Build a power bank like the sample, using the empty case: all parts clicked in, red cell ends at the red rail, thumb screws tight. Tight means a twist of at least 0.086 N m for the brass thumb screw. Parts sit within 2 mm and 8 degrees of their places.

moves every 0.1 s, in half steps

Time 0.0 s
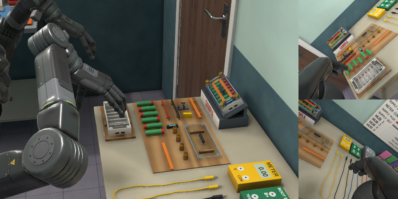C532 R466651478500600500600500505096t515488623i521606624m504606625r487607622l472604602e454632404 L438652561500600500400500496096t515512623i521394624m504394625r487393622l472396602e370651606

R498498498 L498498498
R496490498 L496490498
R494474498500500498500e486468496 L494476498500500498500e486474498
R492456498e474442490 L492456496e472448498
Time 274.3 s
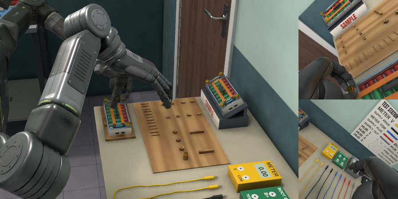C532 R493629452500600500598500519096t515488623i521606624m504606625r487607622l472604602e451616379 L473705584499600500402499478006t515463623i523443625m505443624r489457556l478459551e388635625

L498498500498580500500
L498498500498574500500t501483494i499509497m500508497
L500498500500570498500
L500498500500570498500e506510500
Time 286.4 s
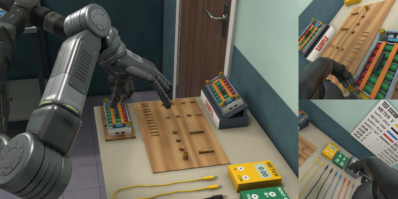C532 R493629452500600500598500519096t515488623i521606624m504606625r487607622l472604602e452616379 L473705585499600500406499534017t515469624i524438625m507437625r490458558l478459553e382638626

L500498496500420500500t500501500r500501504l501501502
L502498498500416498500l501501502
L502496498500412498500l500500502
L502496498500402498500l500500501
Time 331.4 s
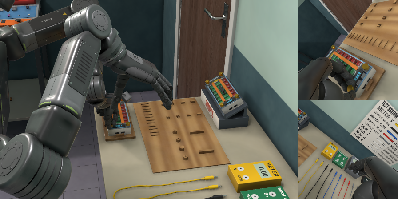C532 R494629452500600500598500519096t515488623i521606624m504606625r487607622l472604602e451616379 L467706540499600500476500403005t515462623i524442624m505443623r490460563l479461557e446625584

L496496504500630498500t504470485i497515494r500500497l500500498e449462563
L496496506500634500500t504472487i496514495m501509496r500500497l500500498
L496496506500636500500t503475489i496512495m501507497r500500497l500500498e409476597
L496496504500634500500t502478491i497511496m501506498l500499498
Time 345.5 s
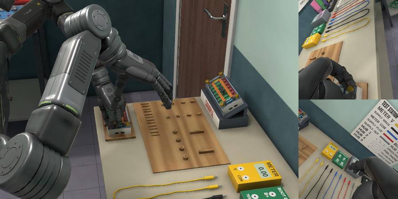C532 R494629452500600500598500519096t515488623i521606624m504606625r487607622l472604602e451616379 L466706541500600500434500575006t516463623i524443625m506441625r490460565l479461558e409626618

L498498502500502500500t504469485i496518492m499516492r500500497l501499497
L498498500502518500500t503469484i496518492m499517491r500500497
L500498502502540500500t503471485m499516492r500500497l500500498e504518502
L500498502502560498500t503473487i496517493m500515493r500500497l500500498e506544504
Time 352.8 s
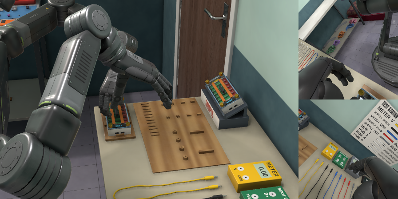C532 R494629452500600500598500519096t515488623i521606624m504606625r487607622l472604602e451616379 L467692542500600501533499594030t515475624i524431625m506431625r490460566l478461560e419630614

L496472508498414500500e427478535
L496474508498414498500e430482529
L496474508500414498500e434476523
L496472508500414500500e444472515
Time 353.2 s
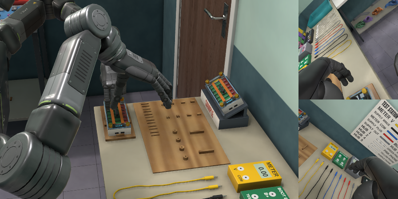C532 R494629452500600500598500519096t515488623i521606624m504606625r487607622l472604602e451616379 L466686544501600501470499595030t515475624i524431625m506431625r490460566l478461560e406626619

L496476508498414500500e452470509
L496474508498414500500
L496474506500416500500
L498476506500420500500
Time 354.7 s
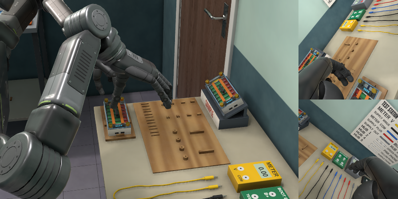C532 R493629452500600500598500519096t515488623i521606624m504606625r487607622l472604602e451616379 L466679546501600500406501533030t515475624i524431625m506431625r490460566l478461560e399617619

hold
hold
hold
hold
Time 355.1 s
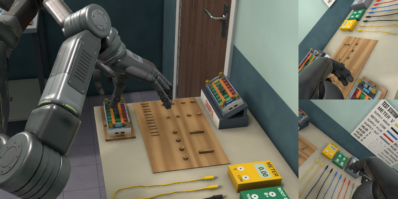C532 R493629452500600500598500519096t515488623i521606624m504606625r487607622l472604602e451616379 L466679546501600500406501533030t515475624i524431625m506431625r490460566l478461560e399617619

hold
hold
hold
hold
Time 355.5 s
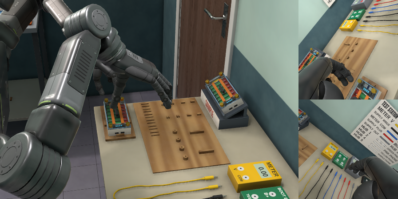C532 R493629452500600500598500519096t515488623i521606624m504606625r487607622l472604602e451616379 L466679546501600500406501533030t515475624i524431625m506431625r490460566l478461560e399617619

done
